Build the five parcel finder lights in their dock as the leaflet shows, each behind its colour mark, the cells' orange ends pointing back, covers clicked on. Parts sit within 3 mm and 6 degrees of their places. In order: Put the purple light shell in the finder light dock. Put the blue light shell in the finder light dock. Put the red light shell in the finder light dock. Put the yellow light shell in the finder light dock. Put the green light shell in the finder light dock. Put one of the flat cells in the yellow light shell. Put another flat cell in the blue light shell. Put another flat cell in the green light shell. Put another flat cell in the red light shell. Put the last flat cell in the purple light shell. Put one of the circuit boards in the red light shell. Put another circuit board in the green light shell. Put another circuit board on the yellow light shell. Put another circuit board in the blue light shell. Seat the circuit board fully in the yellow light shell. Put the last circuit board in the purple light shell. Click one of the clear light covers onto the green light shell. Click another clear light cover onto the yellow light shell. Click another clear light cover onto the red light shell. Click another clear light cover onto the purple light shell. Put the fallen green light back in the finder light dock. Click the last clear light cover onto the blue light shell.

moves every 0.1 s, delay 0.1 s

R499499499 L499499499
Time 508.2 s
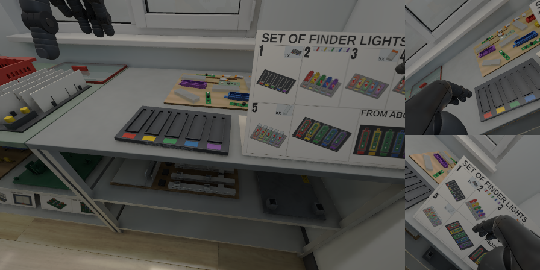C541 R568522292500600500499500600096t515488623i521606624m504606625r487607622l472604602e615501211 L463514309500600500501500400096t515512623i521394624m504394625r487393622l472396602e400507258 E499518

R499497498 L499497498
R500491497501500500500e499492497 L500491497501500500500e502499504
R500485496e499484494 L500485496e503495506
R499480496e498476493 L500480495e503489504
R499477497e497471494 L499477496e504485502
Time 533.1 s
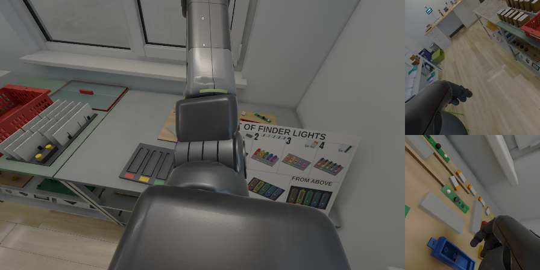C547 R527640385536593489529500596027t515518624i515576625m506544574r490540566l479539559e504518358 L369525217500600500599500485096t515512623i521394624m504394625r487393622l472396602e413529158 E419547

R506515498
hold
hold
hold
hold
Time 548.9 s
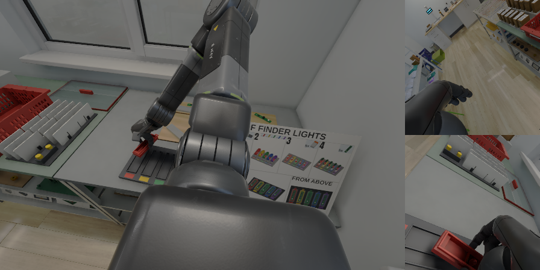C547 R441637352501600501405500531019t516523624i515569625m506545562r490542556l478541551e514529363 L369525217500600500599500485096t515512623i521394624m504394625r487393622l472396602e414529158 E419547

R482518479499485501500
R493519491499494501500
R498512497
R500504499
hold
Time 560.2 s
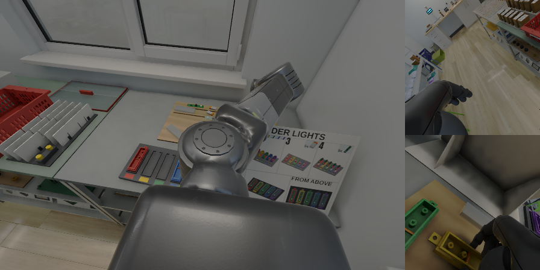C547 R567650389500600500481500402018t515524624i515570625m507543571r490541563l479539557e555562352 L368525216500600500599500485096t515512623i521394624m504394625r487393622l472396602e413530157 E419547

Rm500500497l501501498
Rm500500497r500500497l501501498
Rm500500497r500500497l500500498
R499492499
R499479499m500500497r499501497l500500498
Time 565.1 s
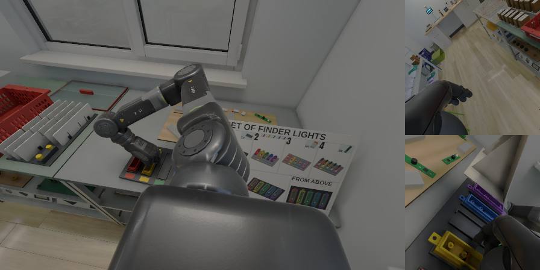C547 R453648345500600500598500478019t515523624i515570625m507545563r490543556l478542551e494572368 L368525217500600500599500485096t515512623i521394624m504394625r487393622l472396602e414529158 E419547

Rt500499500i500501500
Rt500498500i500502500
Rt500498500i500502500
Rt500496500i500504500
Rt500497500
Rm500499504r500498502l500499501
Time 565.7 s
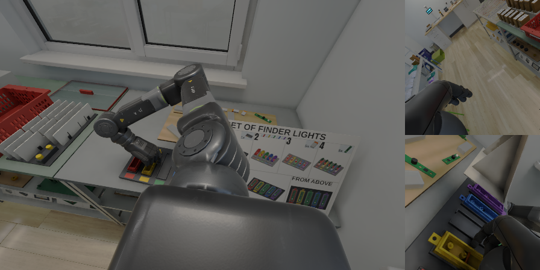C547 R453648345500600500598501478026t515519624i515575625m507545563r490543556l478542551e494572367 L368525217500600500599500485096t515512623i521394624m504394625r487393622l472396602e414529158 E419547

Rt500499500m500499506r500498506l501498505
R501496499m500500507r500500505l501497505
R501485499m500500506r500499504l500499504
R503474501m500500505r500500502l500500503
R514470511r500500502
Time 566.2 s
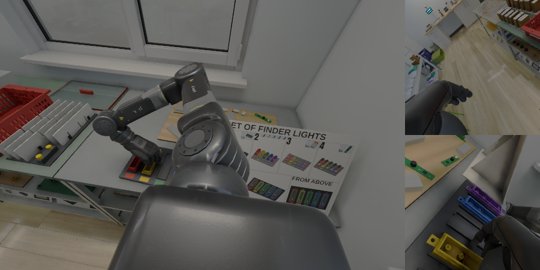C547 R453642345499600501598501478027t515518624i515576625m507544572r490540562l478540557e496570368 L368525217500600500599500485096t515512623i521394624m504394625r487393622l472396602e414529158 E419547

R528473523m500500502r500500502
R541483532t500499500r500500502l500500501
R549493536r500500502
R553498537500499499500r500500502
R555498536l501499501
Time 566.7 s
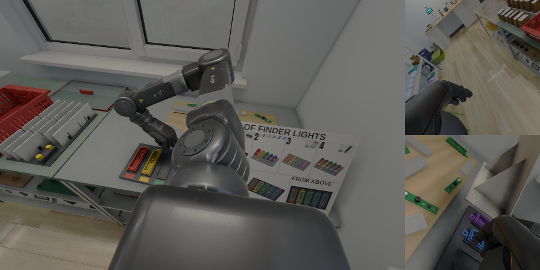C547 R473635361500600500598501478027t515518624i515576625m507544574r490541565l478540558e517558368 L368525217500600500599500485096t515512623i521394624m504394625r487393622l472396602e413529158 E419547

R555498533e544476489
R557499531
R558499528500499500500
R559498526
R559498524e531478482
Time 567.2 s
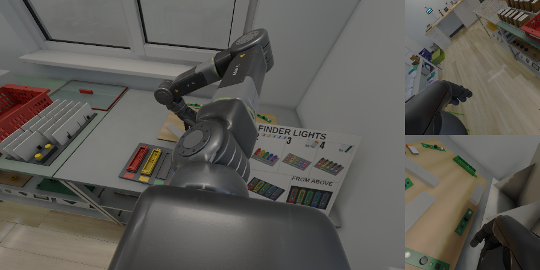C548 R503635377500600500598500480027t515518624i515576625m507544574r490540566l479539559e537544361 L369525217500600500599500485096t515512623i521394624m504394625r487393622l472396602e413529158 E419547

R560499522e528481482
R562499519501499500500e526482481
R563499516e523483481
R563498513500499499500e521485481
R563498511e520488481
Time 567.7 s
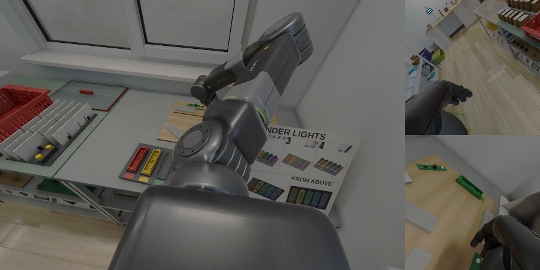C547 R538635388500600500598500481027t515518624i515576625m507544574r490540566l479539559e550535351 L368525217500600500599500485096t515512623i521394624m504394625r487393622l472396602e413529158 E419547

R563498508e519490481
R563498506501499500500e518492481
R563498503e518495482
R564499501e517498483
R564499498500499499500e517501483
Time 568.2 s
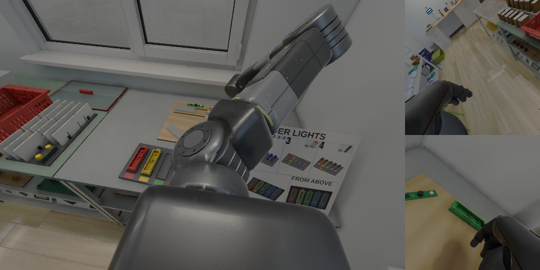C547 R568635390499600500598501482027t515518624i515576625m507544574r490540566l479539559e560532341 L368525217500600500599500485096t515512623i521394624m504394625r487393622l472396602e413529158 E419547

R562501496e516505484
R554506495e515510488
R543513495
R528518496
R512519498
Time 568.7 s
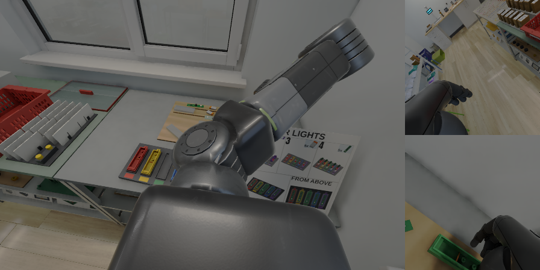C547 R593641388500600500599500483027t515518624i515576625m507544574r490540566l479539559e566537336 L368525217500600500599500485096t515512623i521394624m504394625r487393622l472396602e413529158 E419547

R502511499
hold
hold
hold
hold
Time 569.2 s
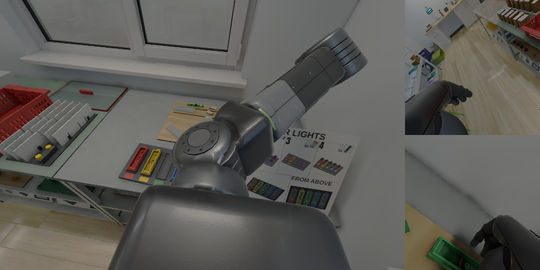C547 R595644388500600500599500483027t515518624i515576625m507544574r490540566l479539559e566539337 L368525217500600500599500485096t515512623i521394624m504394625r487393622l472396602e413529158 E419547

hold
hold
R497499500
hold
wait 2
R499502499
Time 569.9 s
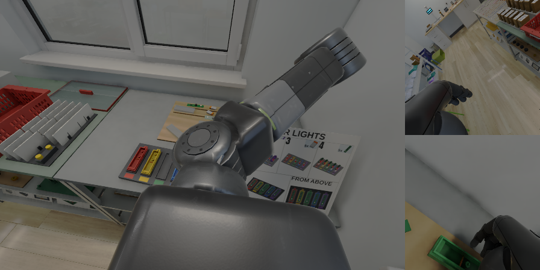C547 R594644388500600500599500483027t515518624i515576625m507544574r490540566l479539559e566539337 L368525217500600500599500485096t515512623i521394624m504394625r487393622l472396602e413529158 E419547

R499506499
R499508499
R499508499
R499506499
R499504499
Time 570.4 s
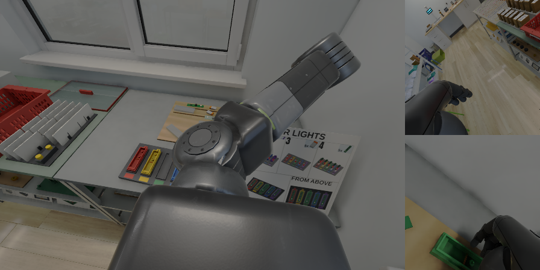C547 R594648388500600500599500483027t515518624i515576625m507544574r490540566l479539559e566542339 L368525217500600500599500485096t515512623i521394624m504394625r487393622l472396602e413529158 E419547

R499502499
R499501499
hold
hold
Rt500503500i500497500
Rt500505500i500495500
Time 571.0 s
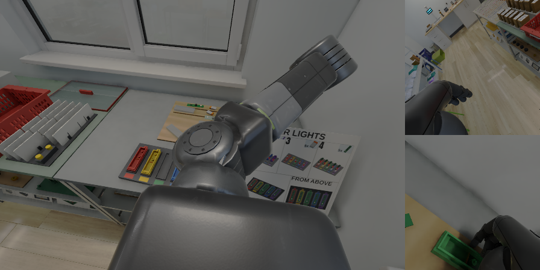C547 R594649388500600500599500483027t515518624i515575625m507544574r490540566l479539559e566543339 L368525217500600500599500485096t515512623i521394624m504394625r487393622l472396602e413529158 E419547

Ri500495500
Rt500504500i500495500
Rt500503500i500495500
Rt500499500i500498500
Rt500506499i501493498m500500499r500500499l500500499
Rt501512498i502488497m500500497r500500497l500500497
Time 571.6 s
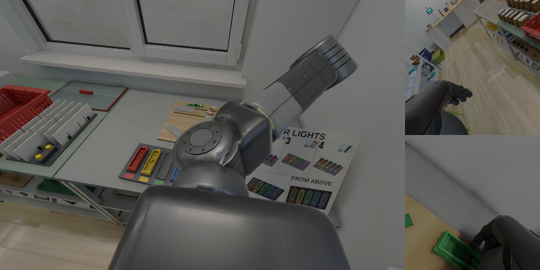C547 R594649388500600500599500483020t515521624i515570625m507543574r490540566l479539559e566543339 L368525217500600500599500485096t515512623i521394624m504394625r487393622l472396602e413529158 E419547

Rt501516496i502486496
Rm500500497r500500497
Rt502516496i502485496m500500497r500500497l501501498
Rm500500497l501501498
Rt501515497m500500497r500500497l501501498
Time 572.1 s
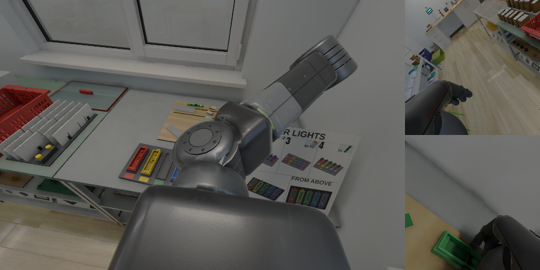C547 R594649388500600500599500483018t515523624i515569625m507544568r491540561l479540555e566543339 L368525217500600500599500485096t515512623i521394624m504394625r487393622l472396602e413529158 E419547

Rm500500497r500500497l500500498
R499491499
R499478500m500500497r499501498l500500498e503488492
R490469503500504500500
R475467510500513500500
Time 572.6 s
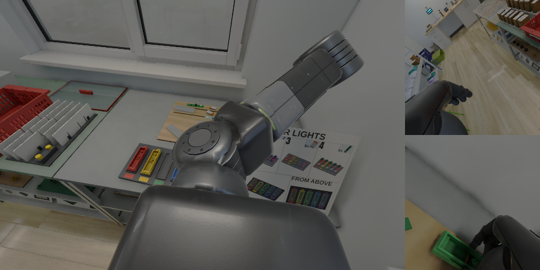C547 R593642388500600500598500481018t515523624i515569625m507544564r490541558l479540552e566538337 L368525217500600500599500485096t515512623i521394624m504394625r487393622l472396602e413529158 E419547

R458474517500522500500m500501498r500501498l500501499
R446484521500528500500
R439493521500532500500e473519532
R437498519500535500500e471524531
R436499515500537501500e470526529
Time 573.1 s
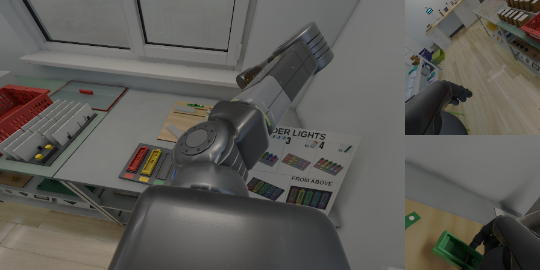C548 R567635398501600500577500436019t515523624i515569625m507545562r490542556l478541551e554542350 L368525217500600500599500485096t515512623i521394624m504394625r487393622l472396602e413529158 E419547

R436499510500538501500e469524527
R438498506500537500500e473521520
R439498502500537500500
R441499497500538500500
R444499493500537500500
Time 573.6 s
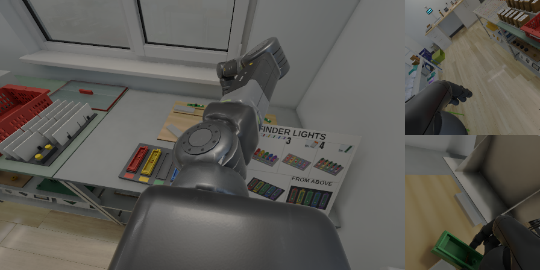C548 R533635401501600500514500401019t515523624i515569625m507545562r490542556l478541551e542551360 L369525216500600500599500485096t515512623i521394624m504394625r487393622l472396602e413529157 E419547

R445499488500538501500
R447499484500538501500e508501496
R450498479501537501500e517499492
R451498475501537500500e521495488
R452499470500538500500
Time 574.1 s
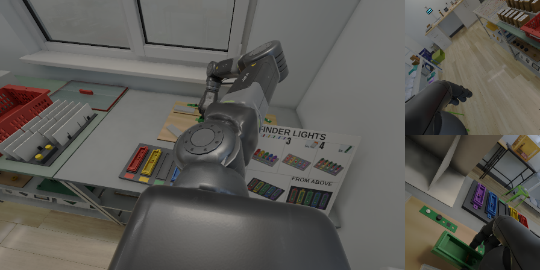C548 R506635392501600500450501413019t515523624i515569625m507545562r490542556l478541551e546551357 L368525216500600500599500485096t515512623i521394624m504394625r487393622l472396602e413529157 E419547

R453499465500538501500
R455499461501538501500
R458499457501538501500e521483481
R459499452501538501500t502516496r500501500l500501500e515478483
R460498448501538501500e504471488
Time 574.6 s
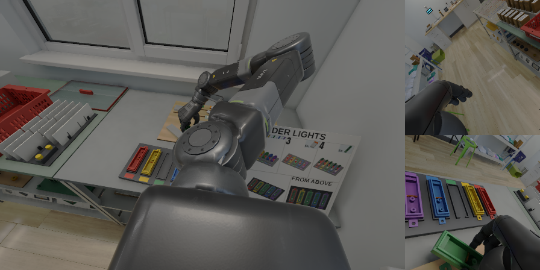C547 R486635373501600499410501457019t515523624i515569625m507545562r490542556l478541551e555542349 L368525216500600500599500485096t515512623i521394624m504394625r487393622l472396602e413529158 E419547

R466498450501533501500
R473499457501527501500
R479499463501522501500
R480501465500520501500
R480507462500520501500
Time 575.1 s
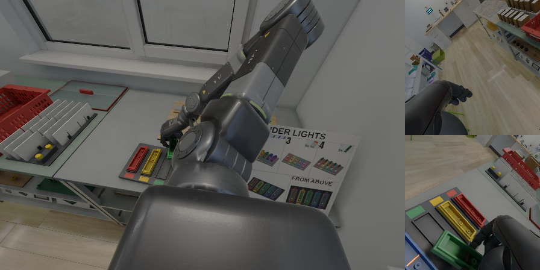C547 R472635352500600500400500503019t516523624i515569625m507545562r490543556l478542551e541524352 L369525217500600500599500485096t515512623i521394624m504394625r487393622l472396602e413529158 E419547

R482514463500519501500
R490519475500513500500
R496519489501506500500
R499511497
hold
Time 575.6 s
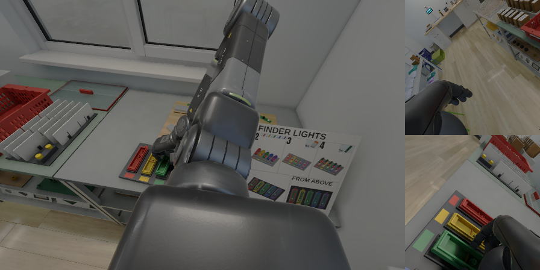C548 R467644342500600500403500523019t516523624i515569625m507545562r490543556l478542551e527530361 L369525217500600500599500485096t515512623i521394624m504394625r487393622l472396602e413529158 E419547

R500499499
hold
hold
hold
hold
R501499500
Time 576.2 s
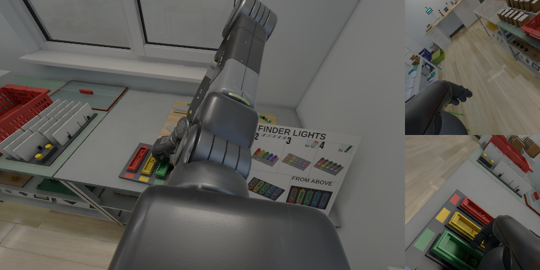C547 R467644342500600500403500522019t516523624i515569625m507545562r490543556l478542551e527530361 L369525217500600500599500485096t515512623i521394624m504394625r487393622l472396602e413529158 E419547

hold
R500499499
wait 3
R500502499
R500506499500499500500
R500507499
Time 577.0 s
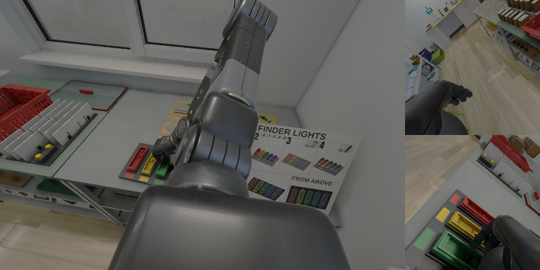C547 R468644342500600500402500522019t516523624i515569625m507545562r490543556l478542551e527531362 L369525217500600500599500485096t515512623i521394624m504394625r487393622l472396602e413529158 E419547

R500506500
R500504500
R500502499
hold
hold
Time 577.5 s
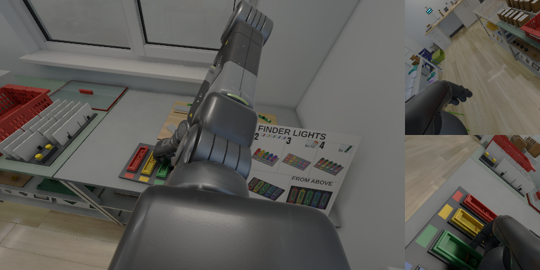C547 R468647342500600500402500521019t516523624i515569625m507545562r490543556l478542551e526533362 L369525217500600500599500485096t515512623i521394624m504394625r487393622l472396602e413529158 E419547

Rt501508499i501493499
Rt501500500i501500500
Rt500499500i500501500
Rt500499500i500502500
Rt500498500i500502500
Rt500497500i500502500
Rt500497500i500504500
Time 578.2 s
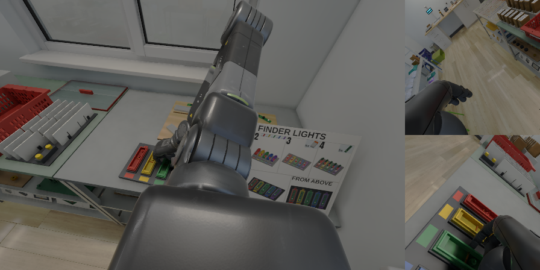C547 R468647342500600500402500522023t516520624i515572625m507545562r490543556l478542551e526534362 L369525217500600500599500485096t515512623i521394624m504394625r487393622l472396602e413529158 E419547

hold
Ri500502500
Rm500499505r500499504l500500502
R499496499m500498507l501498505
R500490499i500501500m499499509r500497504l501497504e498490497
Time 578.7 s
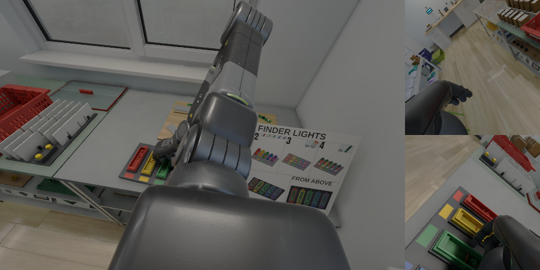C547 R468647342500600500402500522026t516518624i515575625m507543567r490542559l478541553e526533362 L369525217500600500599500485096t515512623i521394624m504394625r487393622l472396602e413529158 E419547

R500482499r500499505l501498505
R500475499m500501504r500499505l500500503
R500473499m500500503r500501503l500500503
R500474499m500500502r500500502
R500479499
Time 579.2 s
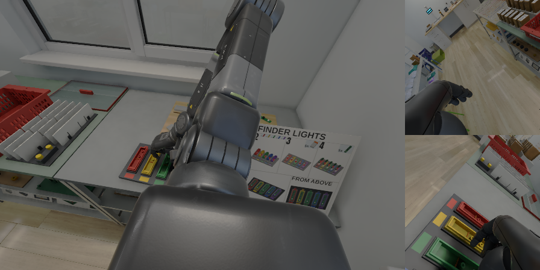C547 R468636342500600500402500522027t516518624i515576625m506543574r490541565l479539559e528522357 L368525217500600500599500485096t515512623i521394624m504394625r487393622l472396602e413529158 E419547

R499485500l500500501
R499492500r500500501
R499496499
hold
R500499499
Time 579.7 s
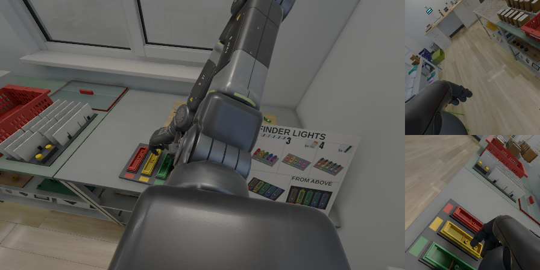C547 R467632342500600500402500522027t516518624i515576625m506543574r490540566l478539560e529518354 L369525217500600500599500485096t515512623i521394624m504394625r487393622l472396602e413529158 E419547

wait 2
Rt499496501i499504501
Rt499487502i499514502
Rt500478500i500521500
Rt500476498i501522498
Rt500482497i501516497
Rt500490498
